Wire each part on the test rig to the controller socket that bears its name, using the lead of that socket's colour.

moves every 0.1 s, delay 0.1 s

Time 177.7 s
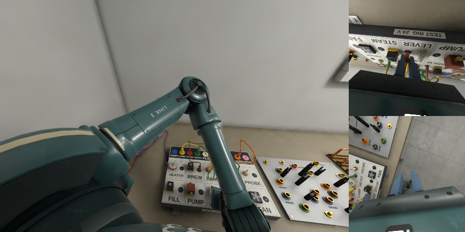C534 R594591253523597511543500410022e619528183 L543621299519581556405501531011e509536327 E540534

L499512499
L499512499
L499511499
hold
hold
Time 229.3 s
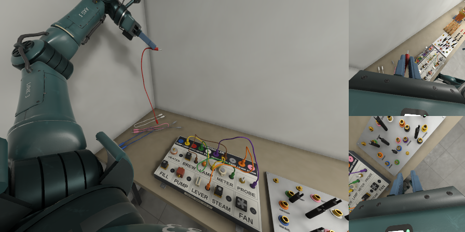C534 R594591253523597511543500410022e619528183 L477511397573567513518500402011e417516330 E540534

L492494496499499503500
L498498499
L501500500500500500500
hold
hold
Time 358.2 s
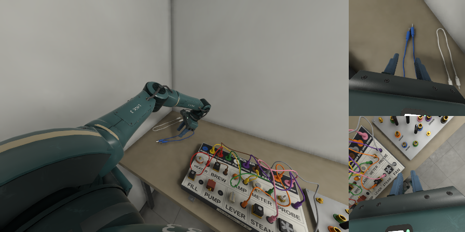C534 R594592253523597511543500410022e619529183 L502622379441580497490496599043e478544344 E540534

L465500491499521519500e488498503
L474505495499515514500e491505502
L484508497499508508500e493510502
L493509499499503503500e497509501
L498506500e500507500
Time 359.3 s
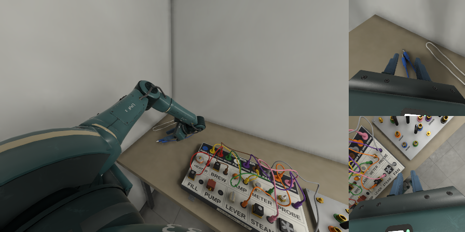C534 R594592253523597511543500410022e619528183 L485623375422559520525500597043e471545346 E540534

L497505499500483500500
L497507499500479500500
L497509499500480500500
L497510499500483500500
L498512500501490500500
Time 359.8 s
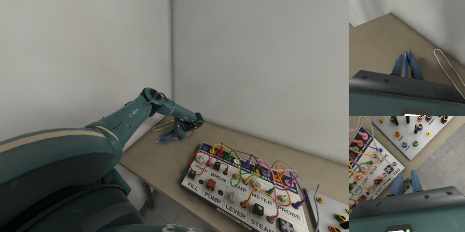C534 R594592253523597511543500410022e619528183 L483626375419559495494500600020e475552345 E540534

L500513500
L500512500500500500500
L500511500
L500508500
L500505500500500500500
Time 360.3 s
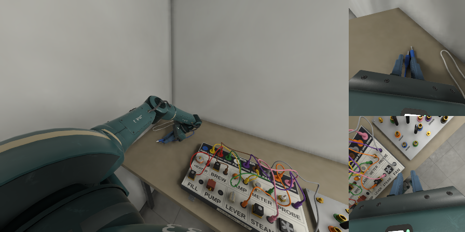C534 R594592253523597511543500410022e619528183 L483632375420559488485500599020e478558343 E540534

hold
L500501500500500500480
hold
hold
hold
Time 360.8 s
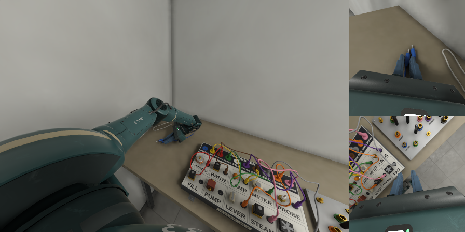C534 R594592253523597511543500410022e619528183 L483634375420559488485500599012e479560343 E540534

L500498500
L500491501
L500484502
L500480502
L500481501
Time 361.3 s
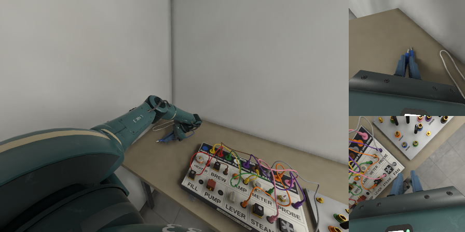C534 R594592253523597511543500410022e619528183 L483631375420559488485500599011e477557343 E540534

L499488500
hold
hold
hold
L503498501496504498500
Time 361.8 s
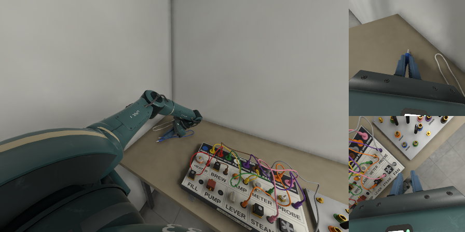C534 R594592253523597511543500410022e619528183 L483625375420559488485500599011e475553344 E540534

L505494502492510496500
L509489504486517494500
L512486506481524493500
L514485507479528492500
L515485506478530492500
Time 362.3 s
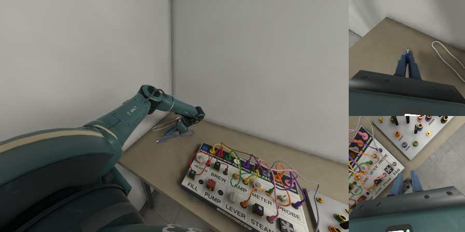C534 R594592253523597511543500410022e619528183 L487620377423564497516524596011e474549345 E540534

L516485505478531493500
L516485505478532495500
L516486505479533496500
L516486503480533497500
L517486503481534497500
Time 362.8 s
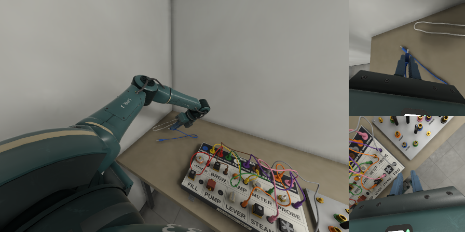C534 R594592253523597511543500410022e619528183 L496612380434574512567552553011e470540346 E540534

L517486502481535498500e494483499
L517486501482535500500
L517486500483535501500
L517487500484536501500
L517487499485537502500
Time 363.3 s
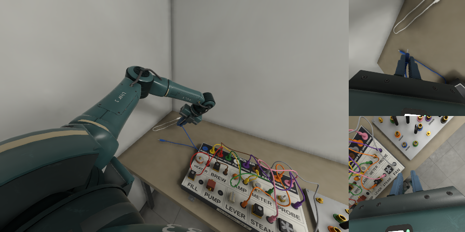C534 R594592253523597511543500410022e619529183 L505605381448581526580557482011e468533346 E540534

L517487498486537503500
L518486497487538503500
L518487496489538504500
L518488495490538505500
L517488494491539507500
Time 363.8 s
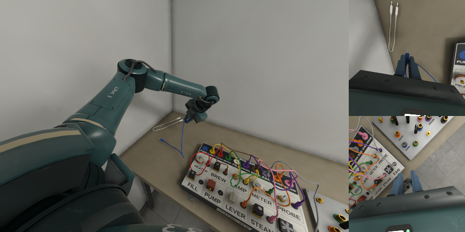C534 R594592253523597511543500410022e619529183 L515598379465586537541550423011e464528345 E540534

L516488494492539507500e495489498
L516489493493539507500e495490498
L517489491494539508500e495492498
L517489490496539509500e495492498
L516489490497539509500e494492498
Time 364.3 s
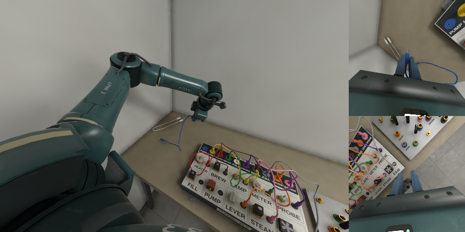C534 R594592253523597511543500410022e619529183 L523592375482588545477540411011e461523344 E540534

L515490489498540509500e493493498
L515491487500540510500
L514491486502540510500
L514492485502539511500
L513492485504539511500
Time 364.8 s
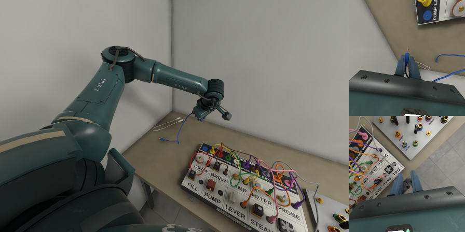C534 R594592253523597511543500410022e619529183 L532586368505587550413528460011e457519343 E540534

L513492484505539511500
L512494482506539511500e495492497
L511496481507538511500
L509503483507534510500
L507514487507527508500
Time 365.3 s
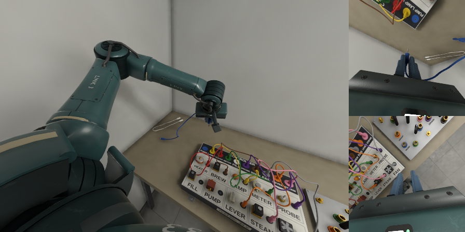C534 R594592253523597511543500410022e619529183 L539583358524584549405508531011e455516342 E540534

L503530492504517505500
L500542496502508502500
L499549500
L498550500e508532508
L498544500500500500500e505532507
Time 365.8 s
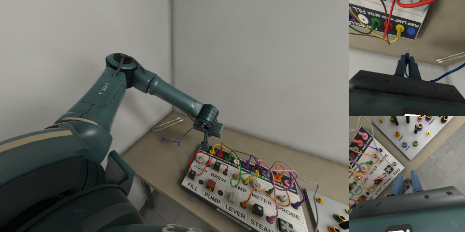C534 R594592253523597511543500410022e619529183 L540603355529583548414500552011e457524344 E540534

L498535501e506523504
L499523500
L500512500
L500505500
hold
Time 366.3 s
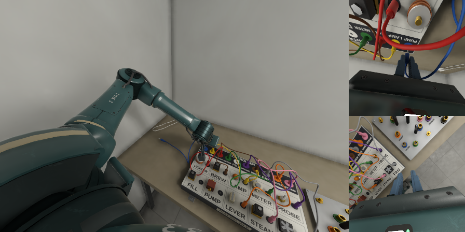C534 R594592253523597511543500410022e619529183 L539617355529583548414500552011e460535347 E540534

hold
hold
hold
hold
hold
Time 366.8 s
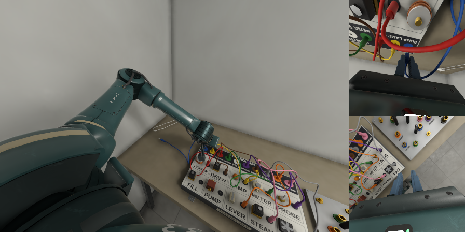C534 R594592253523597511543500410022e619529183 L539617355529583548414500552011e460535347 E540534

hold
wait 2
L500502501
L500503501
L500505500
L500505500
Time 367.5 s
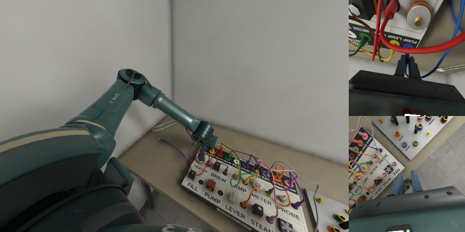C534 R594592253523597511543500410022e619529183 L539618356529583548414500552011e460535347 E540534

L499505500
L500505500
L500505500
L500505500
L500506499
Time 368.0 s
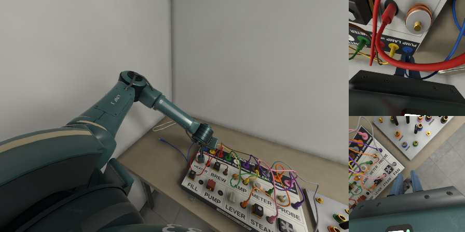C534 R594592253523597511543500410022e619529183 L539621356529583548414500552011e461537347 E540534

L499507499
L499508499
L499508499
L499508499
L499510499
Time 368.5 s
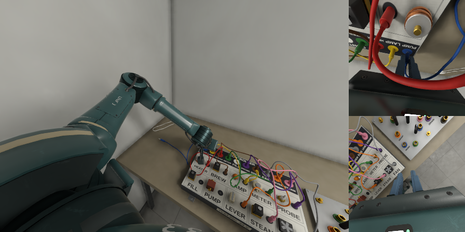C534 R594592253523597511543500410022e619529183 L539623356530582549414500552011e461538347 E540534

L499512499
L499513499
L499514499
L498512498
hold
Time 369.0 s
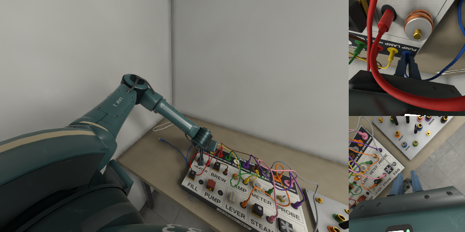C534 R594592253523597511543500410022e619529184 L540624356530581550414500552011e462540347 E540534

hold
L499506499499500501500
L500501500500500500510
L500500500500500500506
hold
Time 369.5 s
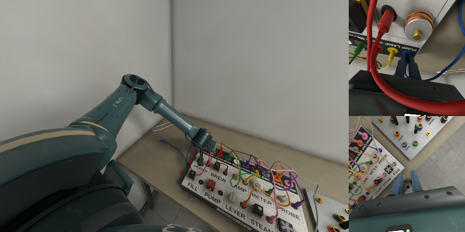C534 R594592253523597511543500410022e619529183 L539624355530581551414500551012e461540347 E540534

hold
L500499500
L499496498
L498491496
L496481493
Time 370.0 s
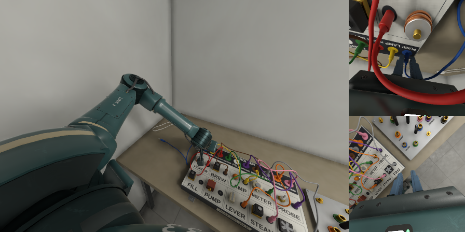C534 R594592253523597511543500410022e619529183 L539623355530581550414500552017e461539347 E540534

L494471490
L494459491e486474497
L495451493499499500523
L496452497499496499500
L496459501498491497500
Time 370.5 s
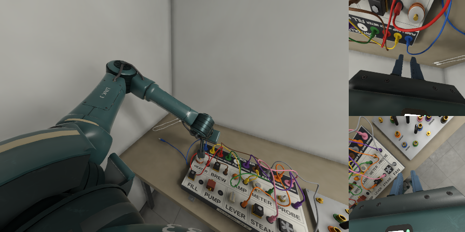C534 R594592253523597511543500410022e619529183 L536602351530581550414501551024e455529346 E540534

L493475506496482493500
L489490509494473490500
L487500510493468488500
L486504510494467487500e498506501
L486506510495467486500e498506501
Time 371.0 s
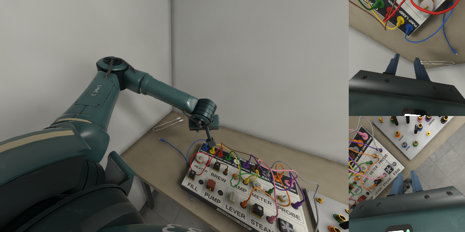C534 R594592253523597511543500410022e619529183 L532593354522582553402517515040e450526345 E540534

L485506510496466486500e499507501
L485507510497466486500
L485507509498467486500
L485506509500467485500
L485506509501466485500
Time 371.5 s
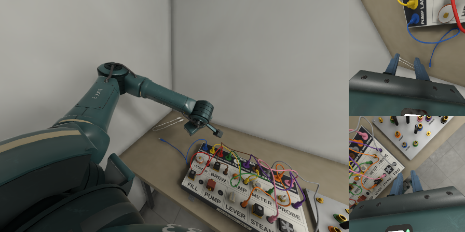C534 R594592253523597511543500410022e619528183 L524596359508582557421540454040e449530346 E540534

L485507508501466485500
L485507508502467485500
L484508508503467485500e498508501
L484508508504468485500e498507501
L484508508505468485500e500508500
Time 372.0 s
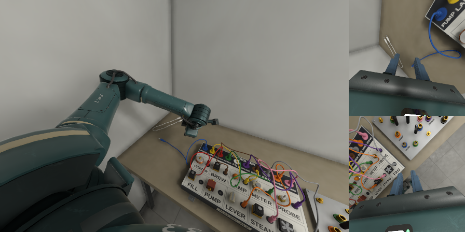C534 R594592253523597511543500410022e619529183 L514601364492580560483558420040e448536346 E540534

L484508508506468485500
L484507507507468485500
L484507507509468485500
L484509507510469486500
L484509507510469485500
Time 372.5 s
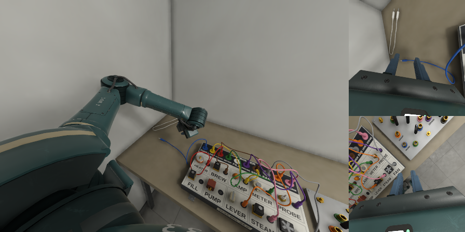C534 R594591253523597511543500410022e619528183 L505604369477576561546564438040e447540347 E540534

L484509506511469485500
L483509506513469485500
L483510507515469485500e498508500
L481511507516468484500
L481511506519467483500
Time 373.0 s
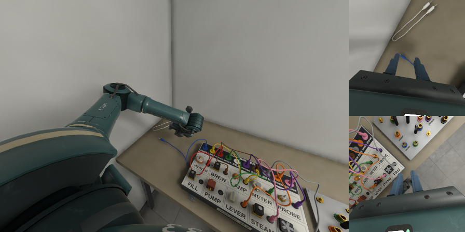C534 R594592253523597511543500410022e619528183 L497609372464571560583554486040e446547346 E540534

L480512506521466483500
L480513506522466482500e503504500
L480514506523468483500e506497501
L483515506520474486500e504504500
L485518504516480490500e501511499
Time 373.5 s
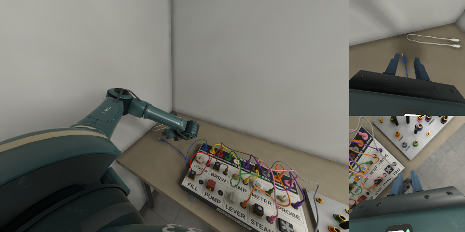C534 R594592253523597511543500410022e619529183 L486616376448562558582518555040e447551346 E540534

L490516502509489494500
L495513501503496498500
L498507501501499499500
hold
hold
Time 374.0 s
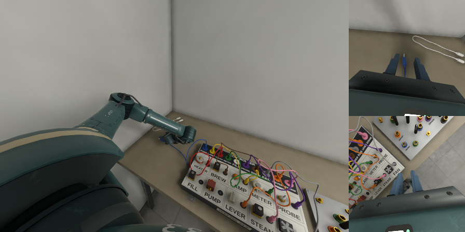C534 R594592253523597511543500410022e619529183 L482624377442559557570500571040e447556346 E540534

hold
L499504501500500500486
L497510503
L497516504500499501500
L497519504
L498518502
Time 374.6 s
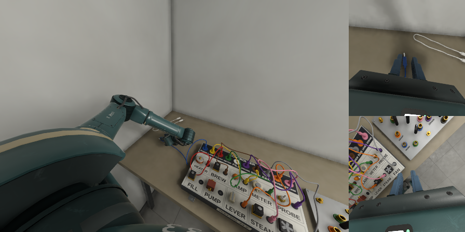C534 R594592253523597511543500410022e619529183 L481629378442558557570500572026e448557346 E540534

L499515500
L500510500
L500505500
L500502500
hold
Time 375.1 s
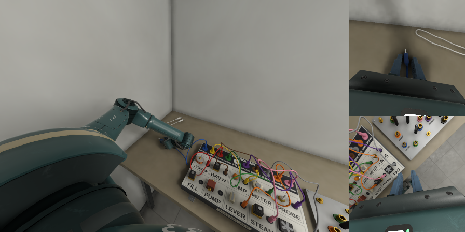C534 R594592253523597511543500410022e619529183 L480635379442558557570500572026e449561345 E540534

hold
L500500500499500499474
hold
L500500500500500500500
hold
hold
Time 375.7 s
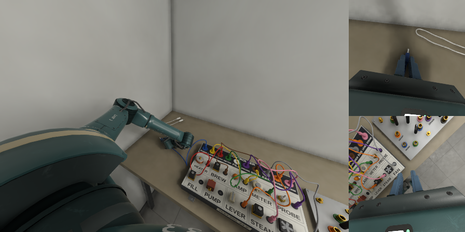C534 R594592253523597511543500410022e619529183 L480635378442559556570500572011e449561345 E540534

hold
L500496500
L500487500
L500481500
L500480500
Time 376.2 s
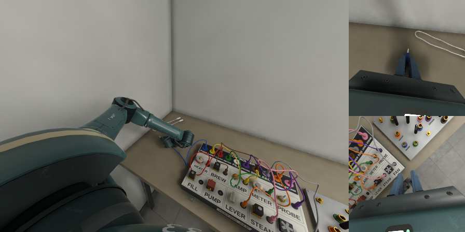C534 R594592253523597511543500410022e619529183 L480631378442559556570500572010e448560345 E540534

L500485500
L500492500
L500498500
hold
hold
L507495498497504502500
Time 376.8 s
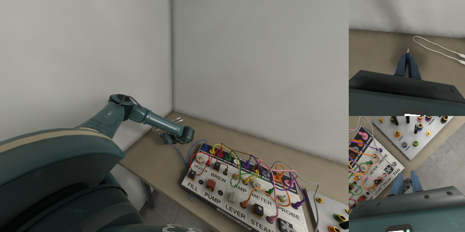C534 R594592253523597511543500410022e619529183 L480626379442559556570500572010e446557346 E540534

L516489494493510504500
L528481490487517507500e510486503
L537475486482524510500e516479504
L542472482481528512500e518480503
L542472480481531513500e518481502
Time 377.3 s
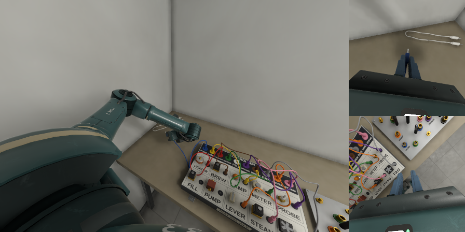C534 R594592253523597511543500410022e619529183 L491618374450564559584519551010e451551347 E540534

L541473479482532514500
L539474477484533515500
L537474475485533515500
L535476475486534516500e521472497
L533477474487535516500e521468495
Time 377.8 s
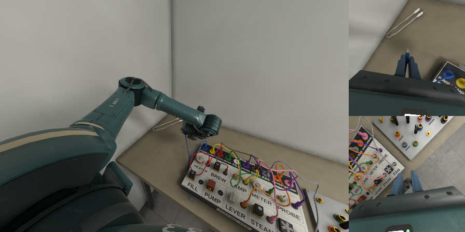C534 R594592253523597511543500410022e619529183 L511605363467571562587548492010e461541347 E540534

L531478473489535517500e520474494
L528479472490535518500
L526481471491536518500
L524483470493536518500
L522485469494536518500
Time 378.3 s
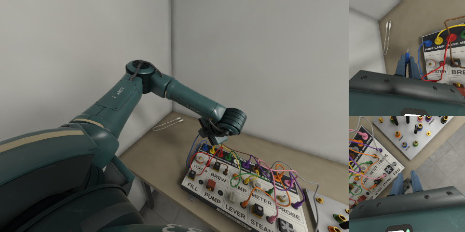C534 R594592253523597511543500410022e619529183 L529592347486577562536562430010e472527344 E540534

L520487469495537518500
L517489469496537519500
L515491469498537520500
L513492469499537519500
L511495469500537519500e514487490
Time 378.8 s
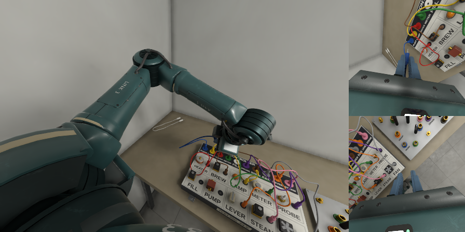C534 R594592253523597511543500410022e619529183 L540585329501580560461556427010e481520339 E540534

L508497470501537520500e514487489
L506499471502536520500
L505501472502534518500
L502503474503532517500
L500505476504531517500
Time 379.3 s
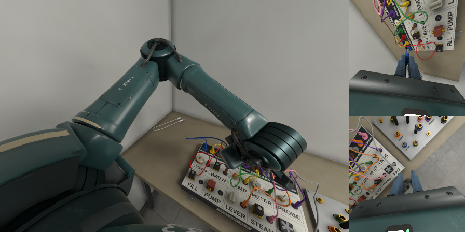C534 R594592253523597511543500410022e619529183 L544583313513581557409532475010e488515334 E540534

L500509477505530517500
L499514479505528516500
L498525485503521512500
L497536491502513507500
L497545496501507503500
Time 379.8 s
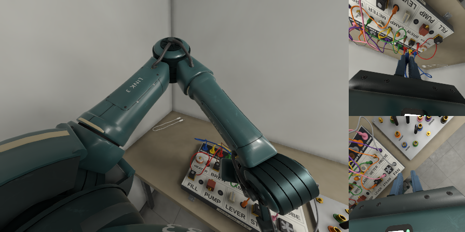C534 R594592253523597511543500410022e619529183 L543588302519581556403505524010e496515330 E540534

L497549499e516534501
L498544500500500500500e513533501
L498535500
L499523500
L500512500
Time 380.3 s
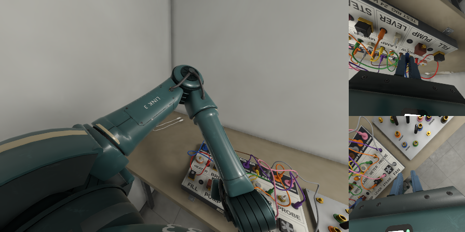C534 R594592253523597511543500410022e619529183 L542612301520581555406501533010e505531329 E540534

L500505500
hold
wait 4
L500499500
hold
hold
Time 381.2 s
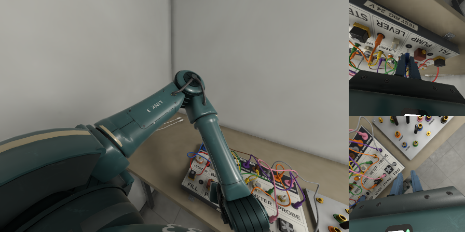C534 R594592253523597511543500410022e619528183 L542617301520581555406501533010e505533329 E540534

hold
L500501500
L500502500
L499504500
L499505500
L500505500
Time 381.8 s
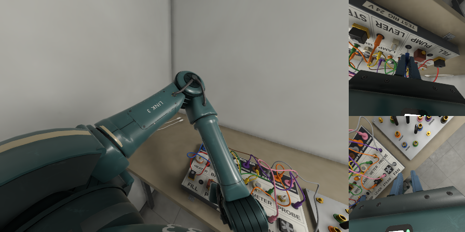C534 R594592253523597511543500410022e619528183 L542618301520581555406501533010e505533329 E540534

L500505500
L499505500
L500505500
L500505500
L500505500
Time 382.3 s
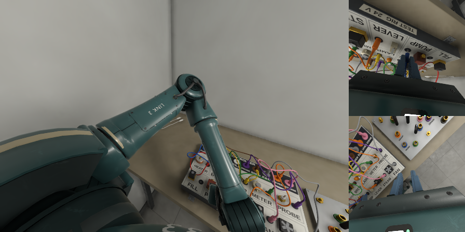C534 R594592253523597511543500410022e619528183 L542620301520581555406501533010e506535329 E540534

L500506500
L500507500
L500506500
L500507499
L499509499
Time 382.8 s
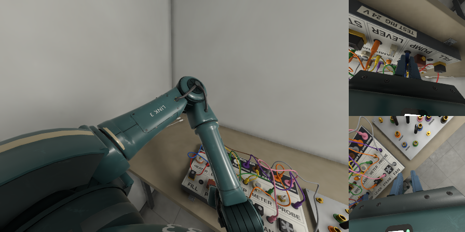C534 R594592253523597511543500410022e619528183 L542622301520580556406501533010e507537328 E540534

L499510499
L499511499
L499510499
L499511499
hold
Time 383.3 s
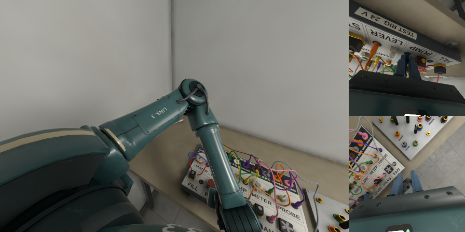C534 R594592253523597511543500410022e619529183 L542624301521579558405501533010e508538328 E540534

hold
hold
L500505500498500501500
L500500500500500500510
L500499500500500500506
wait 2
